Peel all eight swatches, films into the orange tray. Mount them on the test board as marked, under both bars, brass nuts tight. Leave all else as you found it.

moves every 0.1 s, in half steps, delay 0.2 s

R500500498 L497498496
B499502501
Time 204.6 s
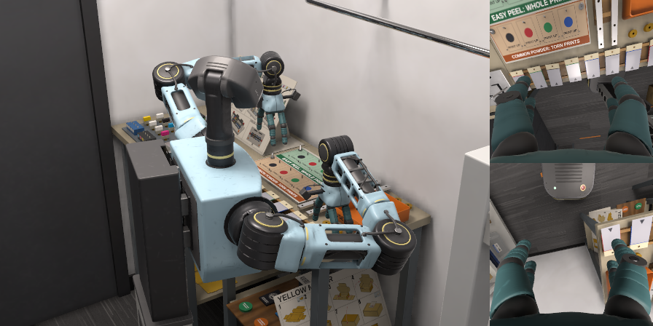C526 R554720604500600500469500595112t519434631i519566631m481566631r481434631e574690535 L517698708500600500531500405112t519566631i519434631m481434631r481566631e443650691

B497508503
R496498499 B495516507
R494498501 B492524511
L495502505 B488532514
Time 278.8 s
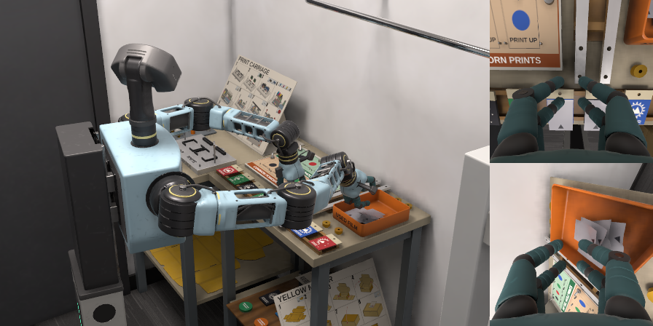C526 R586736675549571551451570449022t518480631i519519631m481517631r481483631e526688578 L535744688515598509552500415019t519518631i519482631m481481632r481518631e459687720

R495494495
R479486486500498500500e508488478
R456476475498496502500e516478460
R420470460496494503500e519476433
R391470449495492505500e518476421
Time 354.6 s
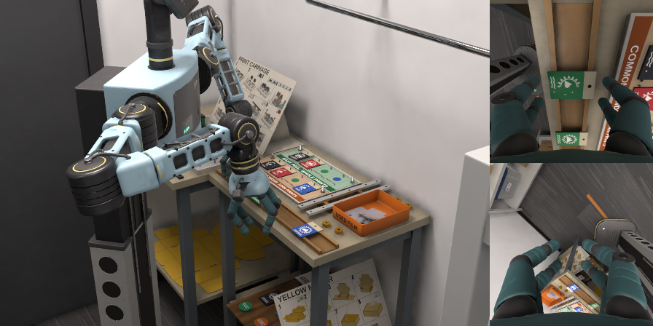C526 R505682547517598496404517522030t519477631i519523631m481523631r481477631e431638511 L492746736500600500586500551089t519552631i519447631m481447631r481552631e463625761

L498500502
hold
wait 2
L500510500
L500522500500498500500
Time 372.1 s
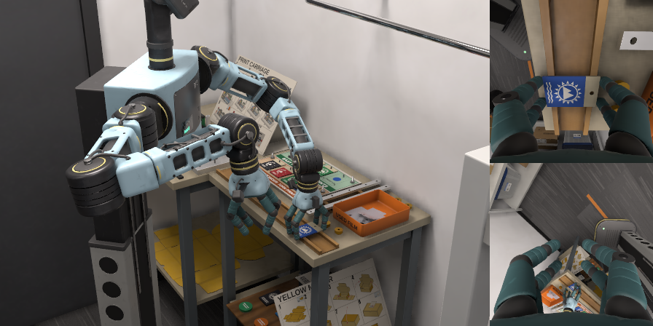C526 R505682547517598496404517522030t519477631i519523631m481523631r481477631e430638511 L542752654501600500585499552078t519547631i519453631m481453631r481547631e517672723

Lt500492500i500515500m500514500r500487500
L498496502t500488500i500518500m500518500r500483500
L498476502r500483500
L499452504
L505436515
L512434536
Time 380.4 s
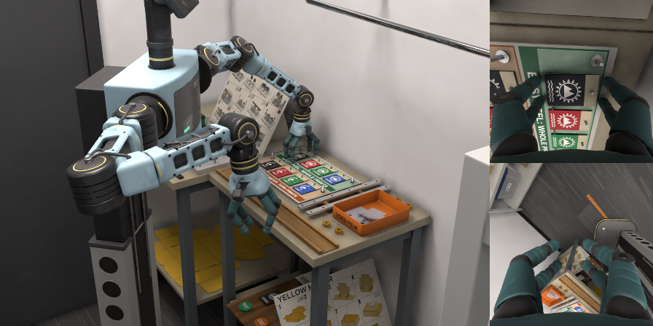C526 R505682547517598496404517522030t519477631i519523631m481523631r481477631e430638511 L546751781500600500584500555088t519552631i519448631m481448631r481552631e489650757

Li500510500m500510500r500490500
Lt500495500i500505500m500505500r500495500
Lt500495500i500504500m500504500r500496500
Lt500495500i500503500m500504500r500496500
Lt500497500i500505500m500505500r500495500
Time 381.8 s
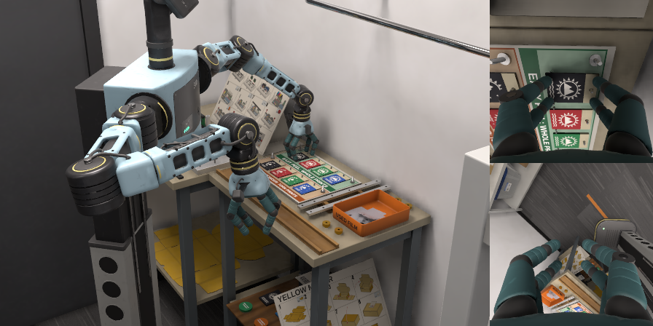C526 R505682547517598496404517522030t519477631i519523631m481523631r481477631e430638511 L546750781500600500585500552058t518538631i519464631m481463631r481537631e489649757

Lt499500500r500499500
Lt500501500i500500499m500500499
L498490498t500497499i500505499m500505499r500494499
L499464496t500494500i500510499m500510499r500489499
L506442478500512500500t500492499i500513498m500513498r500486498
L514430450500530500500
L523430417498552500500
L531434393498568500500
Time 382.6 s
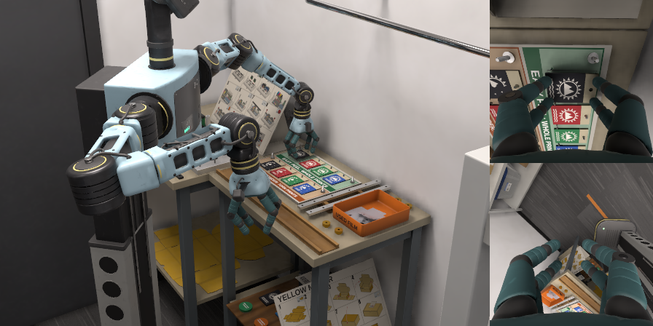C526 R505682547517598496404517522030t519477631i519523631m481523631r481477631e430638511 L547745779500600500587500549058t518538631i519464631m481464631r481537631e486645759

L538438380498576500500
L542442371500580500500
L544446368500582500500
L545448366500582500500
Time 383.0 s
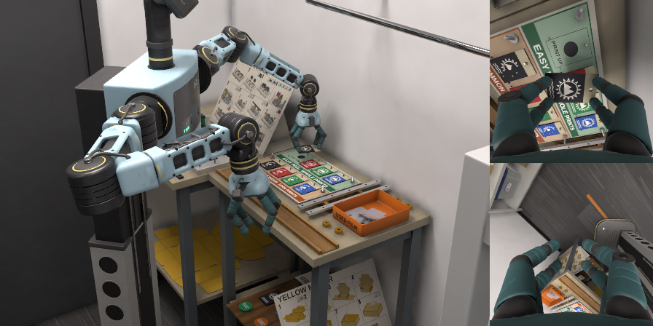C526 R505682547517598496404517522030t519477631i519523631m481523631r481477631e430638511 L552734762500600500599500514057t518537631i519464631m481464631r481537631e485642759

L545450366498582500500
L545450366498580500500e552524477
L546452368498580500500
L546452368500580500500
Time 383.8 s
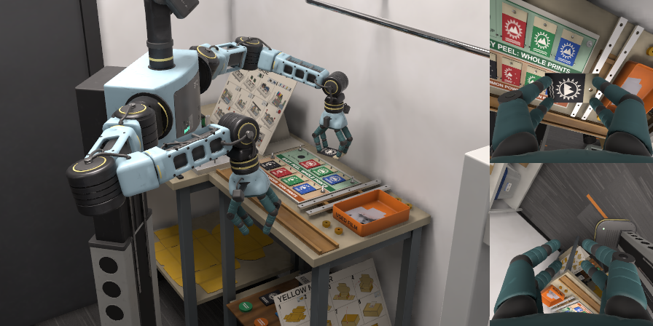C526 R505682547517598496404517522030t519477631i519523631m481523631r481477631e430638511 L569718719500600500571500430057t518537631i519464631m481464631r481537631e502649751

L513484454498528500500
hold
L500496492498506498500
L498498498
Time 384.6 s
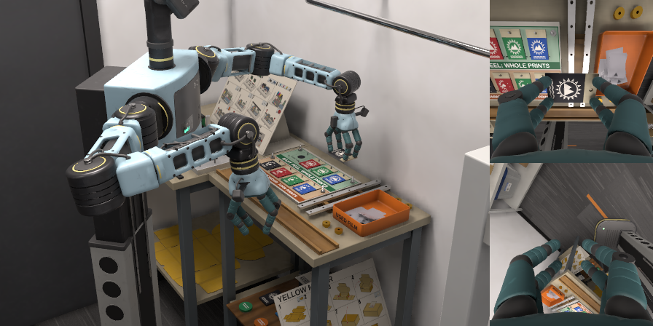C526 R505682547517598496404517522030t519477631i519523631m481523631r481477631e430638511 L573714707500600500552500414058t518537631i519464631m481464631r481537631e507651747

R498522500e502524500 L498522500e504524497
R498540500e502540500 L498540500e504540497
R498556500e500550500 L498556500e504552497
R498564500e500554500 L498564500e502558498
R498560500e500554500 L498560500e502556498
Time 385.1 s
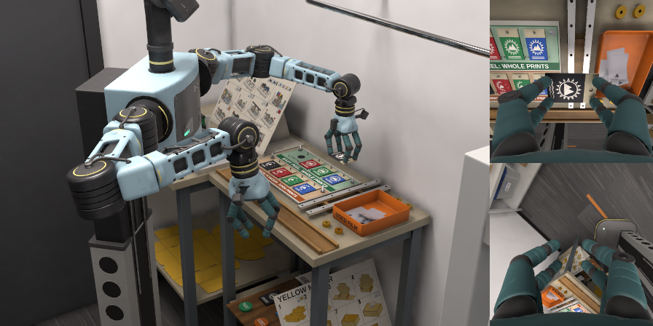C526 R505686547517598496404517522030t519477631i519523631m481523631r481477631e430641511 L573717707500600500552500414058t518537631i519464631m481464631r481537631e507654746

R498556498e500554500 L498556500e502554498
R496552499e502554500 L498552500e502554498
R496552501e502554500 L498552500e502554498
R496552501e502552500 L498550500e502554498
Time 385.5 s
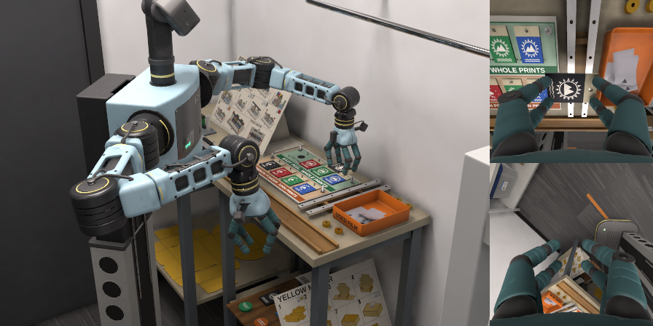C526 R505697547517598496404517522030t519477631i519523631m481523631r481477631e430652511 L573729707500600500552500414058t518537631i519464631m481464631r481537631e507665746

R498546500e504550499 L498544500e502550500
R498532500e504546499 L498530500e502544500
hold
hold
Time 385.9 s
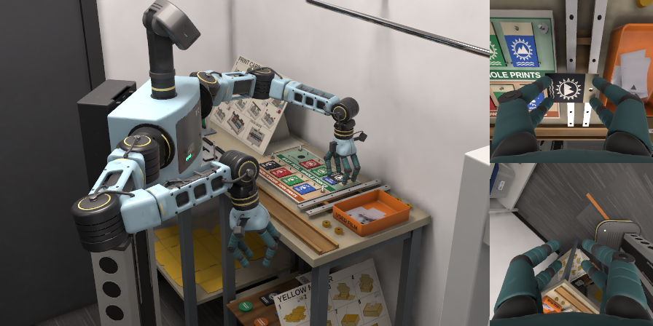C526 R505705547517598496404517522030t519477631i519523631m481523631r481477631e430661511 L573737707500600500552500414058t518537631i519464631m481464631r481537631e507673746

hold
hold
L490500520500488500500
L485500546500472500500
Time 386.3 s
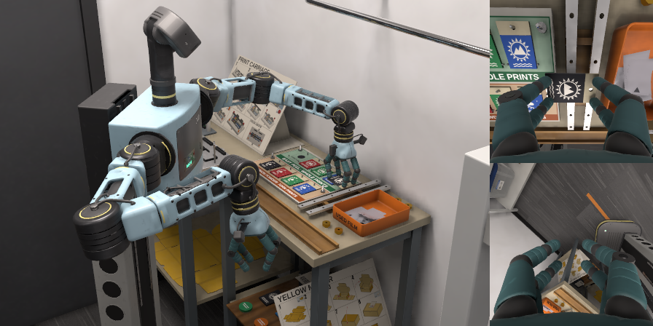C526 R505706547517598496404517522030t519477631i519523631m481523631r481477631e430662511 L573738707500600500552500415058t518537631i519464631m481464631r481537631e507675747

R498500500 L474498581500452500500
L467498605500436500500
L462498622502426500500
L458498629500422500500
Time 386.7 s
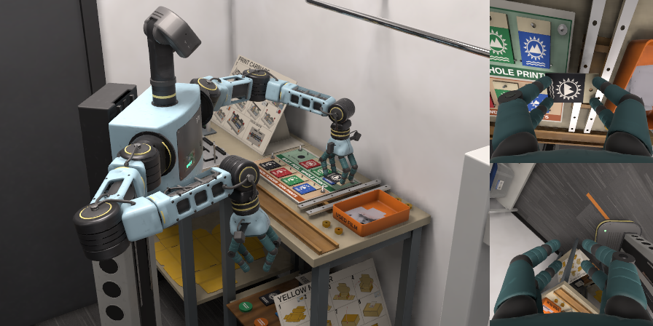C526 R505707547517598496404517522030t519477631i519523631m481523631r481477631e430662511 L570738718500600500569499428058t518537631i519464631m481464631r481537631e501673751

L456500630500420500500
L452502631500420502500
L450504629502420502500
L450504629502418502500
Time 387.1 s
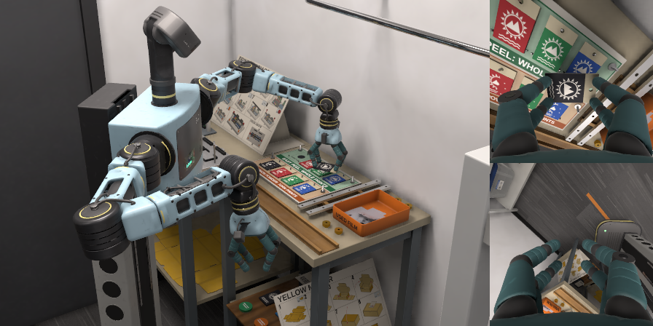C526 R505706547517598496404517522030t519477631i519523631m481523631r481477631e430662511 L564738736501600499592499460057t518537631i519464631m481464631r481537631e492668757

L448504630502418500500
L447504628500420500500
L448506623500424500500
L453506614500428500500
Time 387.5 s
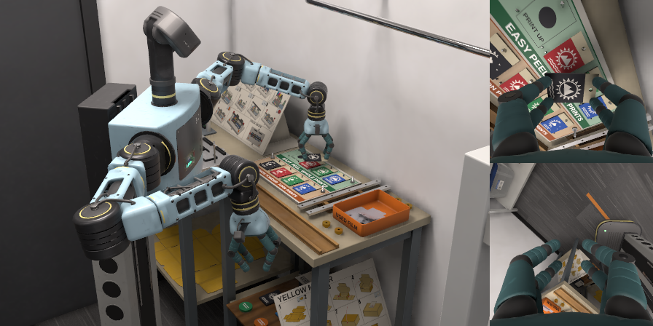C526 R505706547517598496404517522030t519477631i519523631m481523631r481477631e430662511 L554739760500600500599500512057t518537631i519464631m481464631r481537631e481661761

L460512592502440500500
L468518570502454500500
L479526545502472500500
L485532528
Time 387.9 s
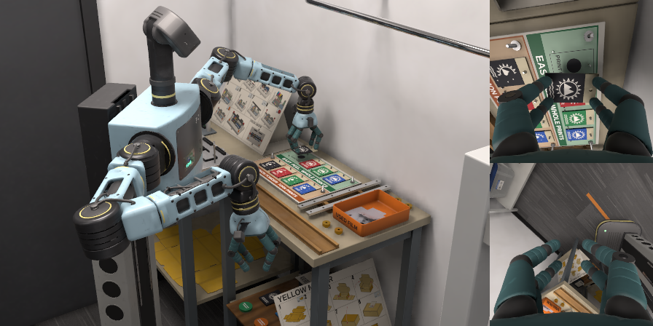C526 R505706547517598496404517522030t519477631i519523631m481523631r481477631e430662511 L547741777500600500588500547057t518537631i519464631m481464631r481537631e477659761

L493524514
L495514505
R498500498 L496504501
hold
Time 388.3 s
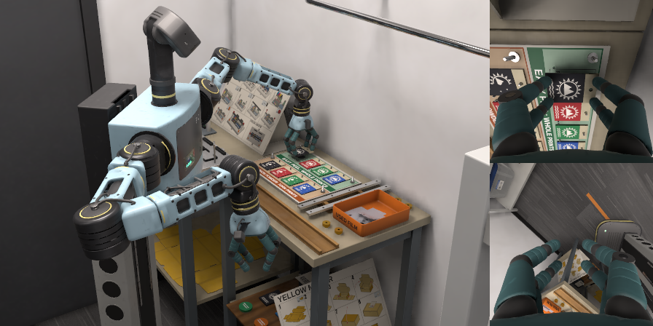C526 R505707547517598496404517522030t519477631i519523631m481523631r481477631e430662511 L546746781500600500585500552058t518537631i519464631m481464631r481537631e478660761

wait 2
L500500498
L502502500
L502506500
L502508500
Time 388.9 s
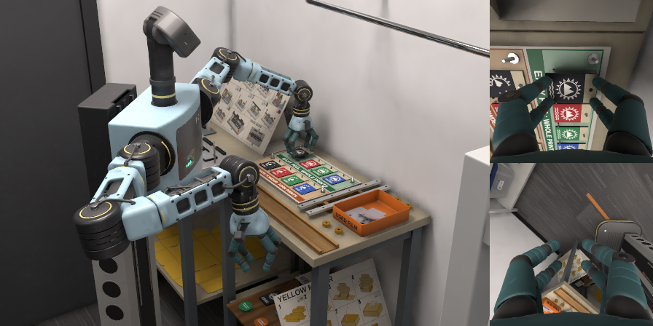C526 R505707547517598496404517522030t519477631i519523631m481523631r481477631e430662511 L545746781500600500585500552058t518537631i519464631m481464631r481537631e478660761

L500510500
L498512498
L498512498
L498512498
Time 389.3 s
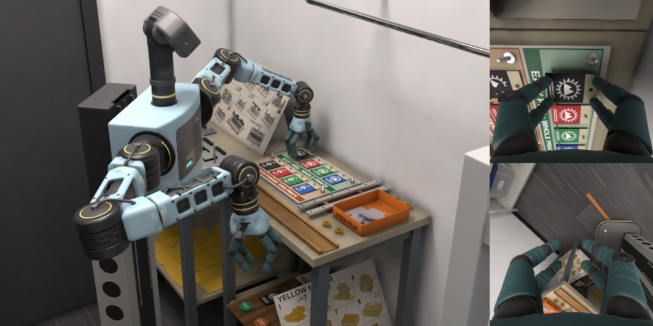C526 R505707547517598496404517522030t519477631i519523631m481523631r481477631e430662511 L546748781500600500585500552058t518537631i519464631m481464631r481537631e479661761

L498510498
hold
hold
hold
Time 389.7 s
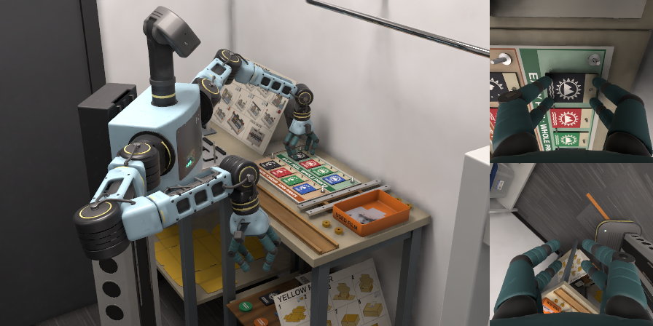C526 R505707547517598496404517522030t519477631i519523631m481523631r481477631e430662511 L546750781500600500585500552058t518537631i519464631m481464631r481537631e480661761

Li500513499m500512499
Lt500496500i500508499m500508499r500491499
Lt500502500i500499500m500499500r500501500
L498498500t500506500i500493500m500493500r500506500
Lt500507500i500492500m500492500r500507500
hold
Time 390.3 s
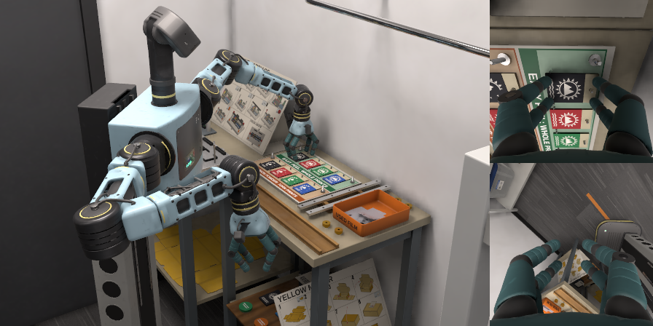C526 R505707547517598496404517522030t519477631i519523631m481523631r481477631e430662511 L546750781500600500585500552061t518539631i519463631m481462631r481538631e480662761

hold
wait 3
L498496498
L498486498
L498474498
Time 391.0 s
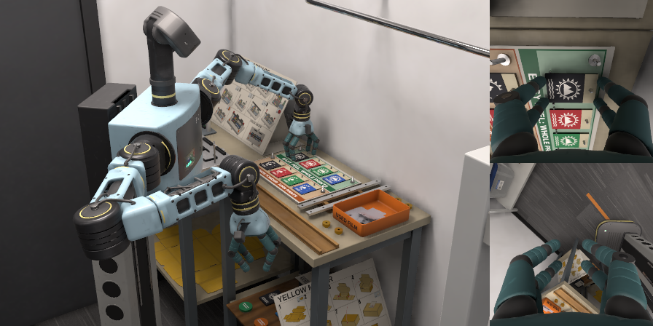C526 R505707547517598496404517522030t519477631i519523631m481523631r481477631e430662511 L546750781500600500585500552072t518544631i519456631m481456631r481544631e480661761

L498468498
L498470498
L498480500
hold
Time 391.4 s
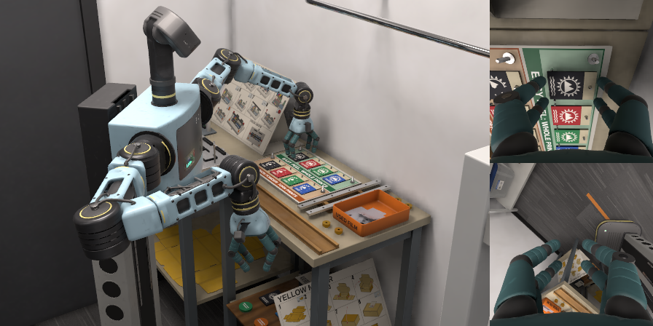C526 R505707547517598496404517522030t519477631i519523631m481523631r481477631e430662511 L546746781500600500586500552072t518544631i519456631m481456631r481544631e478660761

hold
hold
L503478487500506500500t500493500i500506500m500507500r500494500e496504503
L508462472500516500500t500487500i500512500m500513500r500488500
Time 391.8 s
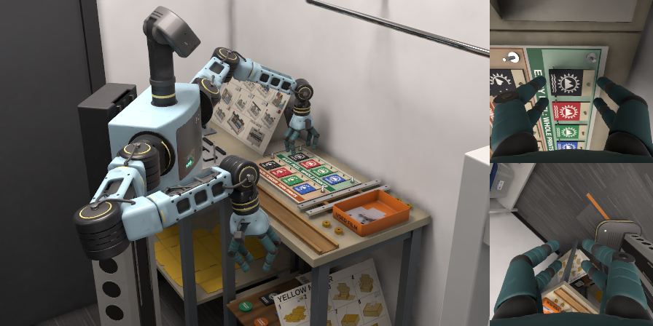C526 R505707547517598496404517522030t519477631i519523631m481523631r481477631e430662511 L546745781500600500585500552072t518544631i519456631m481456631r481544631e478660761

L520462439500536500500t500487500i500512500r500488500
L530474408500556500500t500488500i500512500m500512500r500488500
L539488383500570500500t500489500i500512500m500512500r500488500
L543494372500578500500t500498500i500503500m500503500r500497500
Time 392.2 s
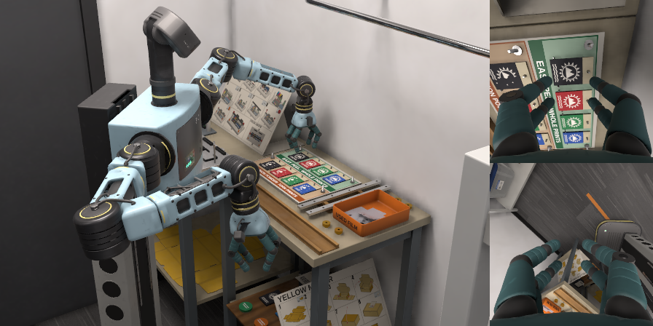C526 R505706547517598496404517522030t519477631i519523631m481523631r481477631e430663511 L549740773500600500593500537046t518530631i519468631m481468631r481532631e477660761

L544496368500580500500t500495499i500509498m500508498r500491498
L543496366498580500500t500499500i500502500m500501500r500498500
L543496366498580500500t500495500i500506499m500506499r500493499
L544498368498582500500t500498501i500502501m500502501r500498501
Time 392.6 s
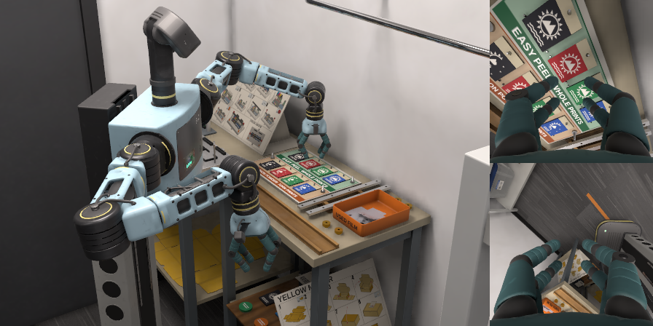C526 R505707547517598496404517522030t519477631i519523631m481523631r481477631e430663511 L557739752500600501600500493032t518524630i519476630m481476630r481524631e483663760

L544496368500582500500t500498500i500504500m500503500r500496500
L544496368500580500500t500501500i500499500m500499500r500501500
L544496368500580500500t500501500i500499500m500500501r500501500
L541498375498576500500e572528452
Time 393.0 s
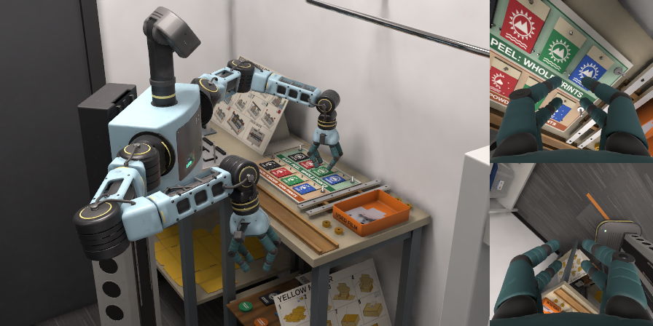C526 R505707547517598496404517522030t519477631i519523631m481523631r481477631e430663511 L565739730500600501586501449027t518522631i519479631m481478631r481521631e494670756

L536506390498568498500e565526451
L529516412498556498500e554522456
L517530443500536498500t500499500
L508538468
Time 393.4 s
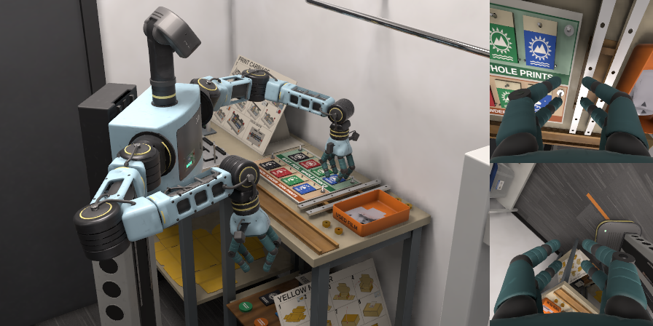C526 R505707547517598496404517522030t519477631i519523631m481523631r481477631e430662511 L572740711499600500559501419029t518523631i519478631m481478632r481522631e505675748

L501532487
L499518496
hold
hold
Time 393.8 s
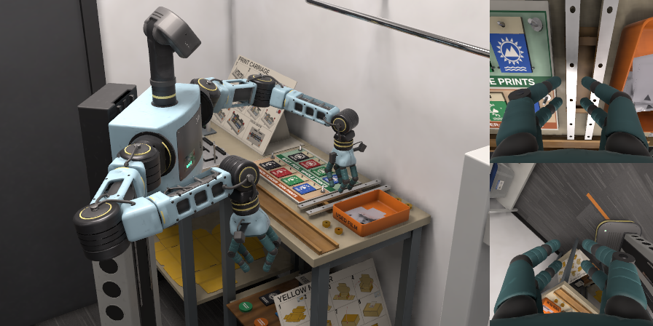C526 R505707547517598496404517522030t519477631i519523631m481523631r481477631e430663511 L573745707500600501552501415028t518522631i519478631m481478632r481522631e508677745

hold
L498512500
L498524500
L498532500
L498530500
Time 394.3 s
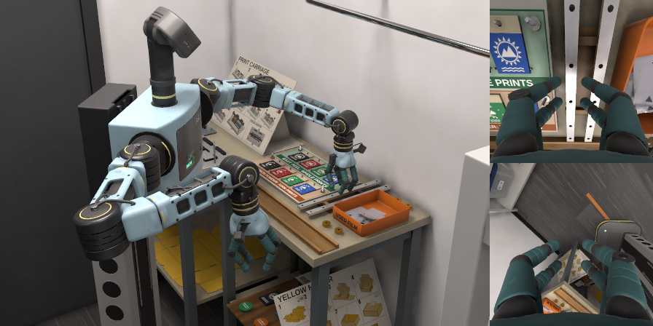C526 R505707547517598496404517522030t519477631i519523631m481523631r481477631e430663511 L573746707500600500552500415028t518522631i519478631m481478632r481522631e508677745

L498520500
hold
hold
hold
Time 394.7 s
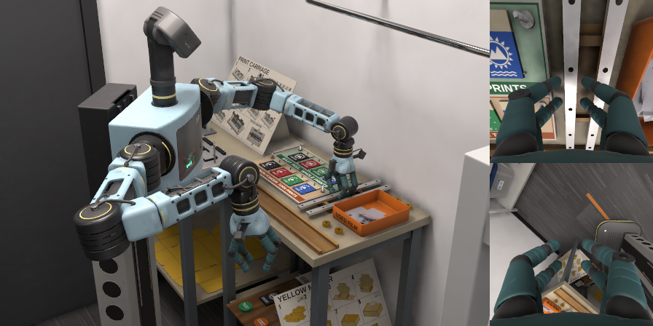C526 R505707547517598496404517522030t519477631i519523631m481523631r481477631e430663511 L573751707500600500552500415028t518522631i519478631m481478632r481522631e508679745

hold
Lt500495500i500504500m500506499r500495500
hold
Lt500495500m500506499
Lt500495500i500504500m500505500r500495500
Lt500495500i500504500m500504500r500495500
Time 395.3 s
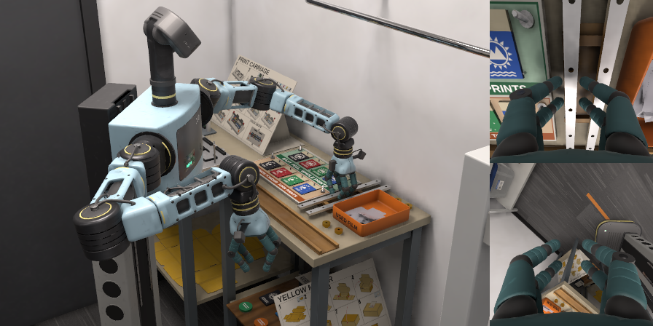C526 R505707547517598496404517522030t519477631i519523631m481523631r481477631e430663511 L573751707500600500552500415022t518518631i519480631m481482631r481519631e508679745

Lt501500500m500499500
Lt500499499i500500501m500502499r500499499
Lt500491496i500513495m500515494r500487494
Lt500482492i500525488m500528487r500475487
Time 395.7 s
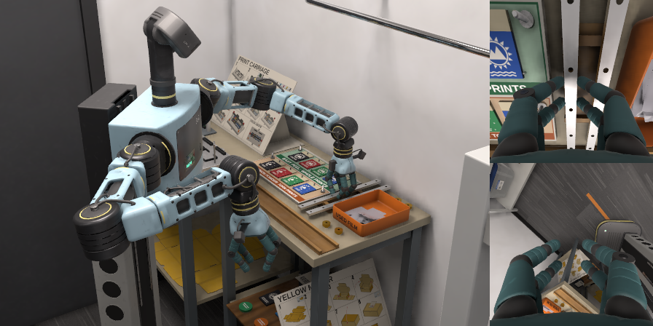C526 R505707547517598496404517522030t519477631i519523631m481523631r481477631e430663511 L573751707500600500552500415016t519515631i519483631m481483631r481515631e508679745

Lt500477489i500533481m500534480r500468481
L498486500r500468481
L496462499t500479489
L491442504500496500500
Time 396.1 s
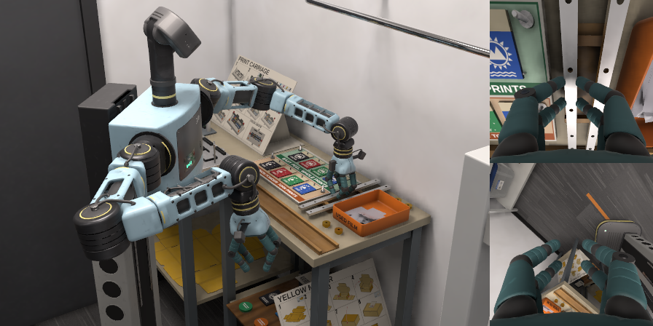C526 R505707547517598496404517522030t519477631i519523631m481523631r481477631e430663511 L573751707500600500552500415012t519512630i519485631m481486631r481514630e508679745

L486434513500490500500
L481442526500474500500
L477460544500456500500
L475476554498442500500
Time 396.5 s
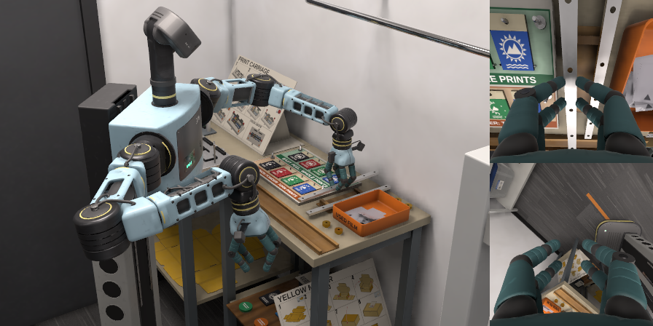C526 R505707547517598496404517522030t519477631i519523631m481523631r481477631e430663511 L572741709500600500557500418011t519512630i519485631m481486631r481513630e506676748

L472488563498436500500
L471492567500434500500
L470496570500432502500
L472496569500432502500
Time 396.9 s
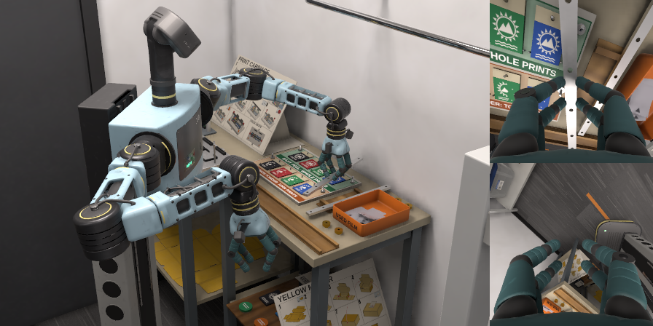C526 R505707547517598496404517522030t519477631i519523631m481523631r481477631e430663511 L567738719501600500581499442011t519512630i519485631m481486631r481513630e499672753

L474496569500432500500
L478496570500432500500
L482496571500432500500
L488496578500434500500
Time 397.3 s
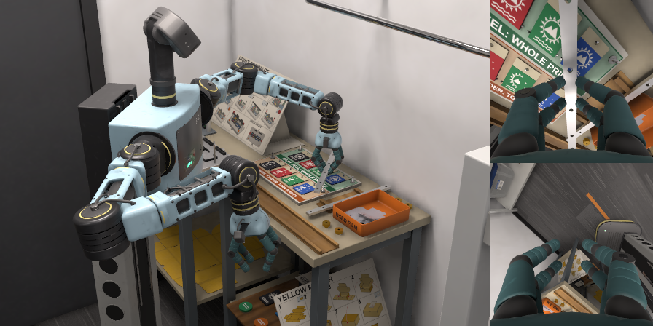C526 R505707547517598496404517522030t519477631i519523631m481523631r481477631e430663511 L563738730500600500597500477011t519512630i519485631m481486631r481513630e492669757

L496500589500434502500
L506502599502434502500
L516504607502434500500t500480490i500532480
L521506602502438500500
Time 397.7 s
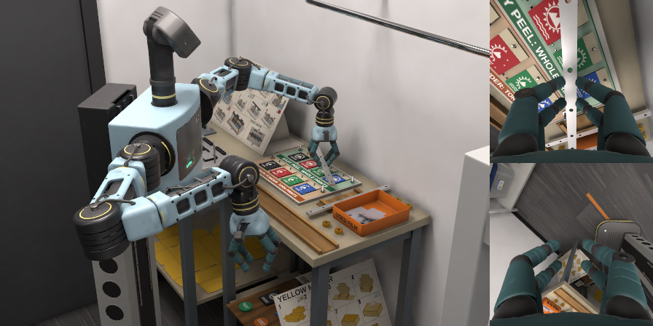C526 R505707547517598496404517522030t519477631i519523631m481523631r481477631e430663511 L562738744500600499599500515011t519512630i519485631m481486631r481513630e489667758

L521510590502442500500
L516516568502456500500
L511526543502474500500
L505528522
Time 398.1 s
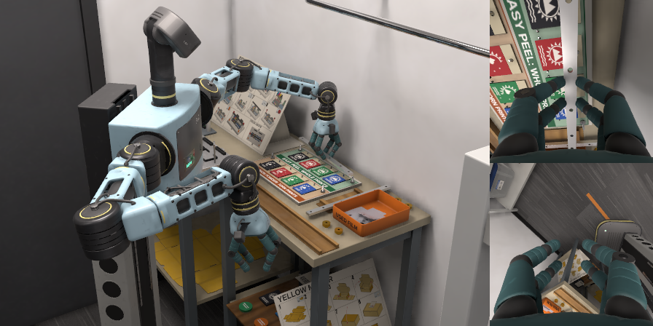C526 R505707547517598496404517522030t519477631i519523631m481523631r481477631e430663511 L566740760500600499588501547011t519512630i519485630m481486631r481513630e491668757

hold
hold
hold
hold
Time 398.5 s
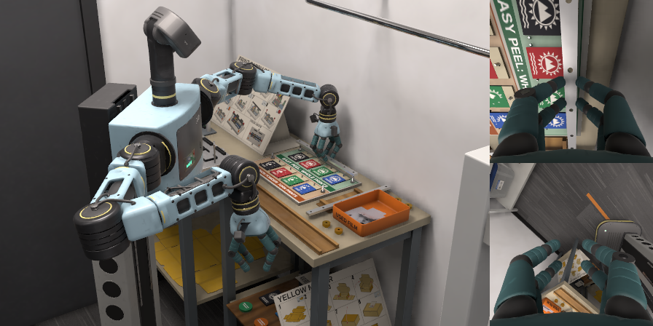C526 R505707547517598496404517522030t519477631i519523631m481523631r481477631e430663511 L567744762500600500586500551011t519512630i519485630m481486631r481513630e492670756

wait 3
L500498498
L500502498498502498500
L502504498
L500508498
L500510498500502500500
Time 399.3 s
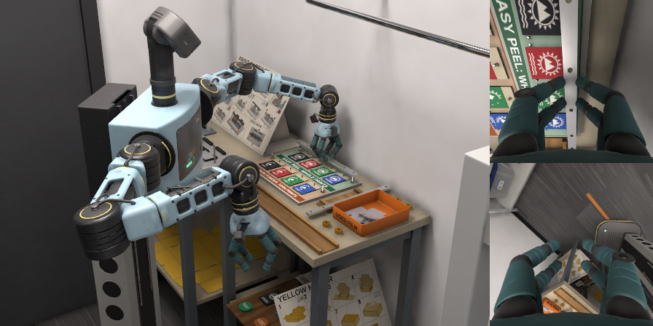C526 R505707547517598496404517522030t519477631i519523631m481523631r481477631e430663511 L567744762500600500586500551011t519512630i519485630m481486631r481513630e493670756

L498510498
L498510498
L498510498
L498510498
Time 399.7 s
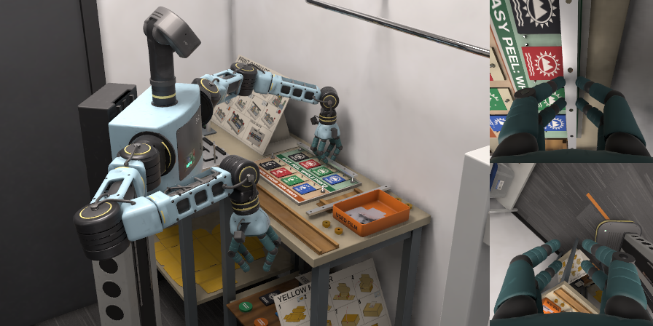C526 R505707547517598496404517522030t519477631i519523631m481523631r481477631e430663511 L567746762500600499587500550011t519512630i519485630m481486631r481513630e493671756

L498512498
L498512498
L500514498
L500508500t499481491i501532480m501532481r501469482
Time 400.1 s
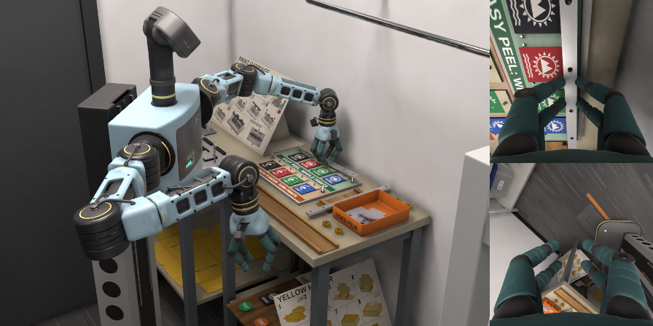C526 R505707547517598496404517522030t519477631i519523631m481523631r481477631e430663511 L567748762500600499587500550011t519512630i519485630m481486630r481513630e494671756

hold
L498500498
hold
hold
